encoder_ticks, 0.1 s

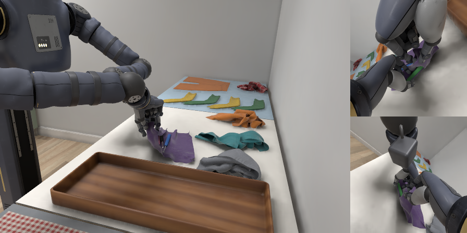R joints 64 40 -79 94 112 -48 -58, 492 -36 93, -1 27 -96, -4 96 27, 0, tips 16 41 123, 16 56 124, 7 45 63, -10 43 56, -22 42 51. L joints 52 17 -83 108 12 -106 99, 479 24 40, 8 3 -100, -94 -34 -9, 11, tips 15 -28 125, 15 -64 125, 7 -44 74, -10 -41 66, -21 -39 60. Torso joints 658. Base. Camera 781 -744 401, -25 91 -34, 96 28 4
2773,2504,1151,3114,3328,1498,1385,0,16,41,123,16,56,124,7,45,63,-10,43,56,-22,42,51,2642,2246,1106,3281,2189,848,3170,11,15,-28,125,15,-64,125,7,-44,74,-10,-41,66,-21,-39,60,658,0,0,2048

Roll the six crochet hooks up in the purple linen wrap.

2773,2504,1151,3113,3328,1497,1385,0,17,53,118,19,42,119,7,45,63,-10,43,56,-21,42,51,2637,2247,1103,3276,2184,855,3171,11,15,-28,125,14,-66,126,7,-44,74,-10,-41,66,-22,-39,60,658,0,0,2048
